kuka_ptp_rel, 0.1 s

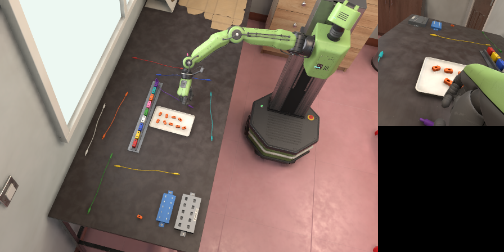R joints -45 102 48 48 125, 438 -658 33, 13 32 -94, 97 -25 5, 10, tips 17 29 106, 18 65 108, 6 43 74, -10 40 66. Torso joints 498. Base. Camera 1622 -505 1669, -53 -6 -84, -23 97 7

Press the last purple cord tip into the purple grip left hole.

PTP_REL {A1 -0.94, A2 0.35, A3 0.51, A4 -0.74, A5 2.18}
GRIP(10.0)
